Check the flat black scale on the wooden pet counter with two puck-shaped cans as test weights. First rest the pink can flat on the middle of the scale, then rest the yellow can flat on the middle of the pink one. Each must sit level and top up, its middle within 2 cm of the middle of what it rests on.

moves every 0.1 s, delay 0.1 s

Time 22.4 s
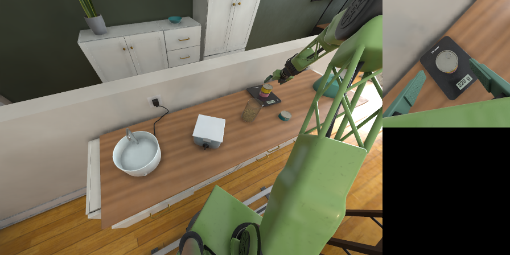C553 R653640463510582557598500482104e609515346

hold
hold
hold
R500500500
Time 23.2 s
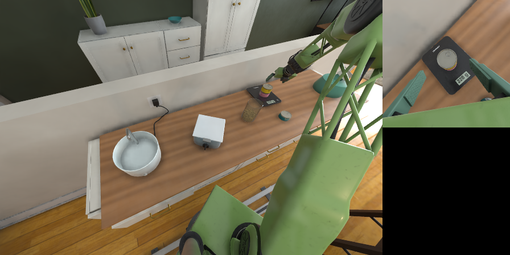C553 R652636461510582556598500482104e608512343

hold
hold
hold
hold
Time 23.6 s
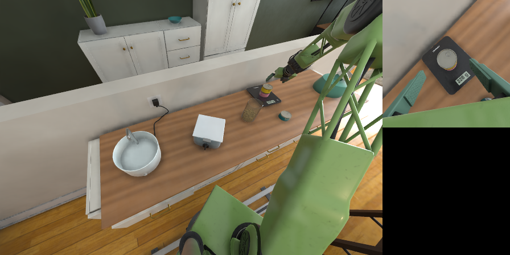C553 R652636461510582556598500482104e608512343

done
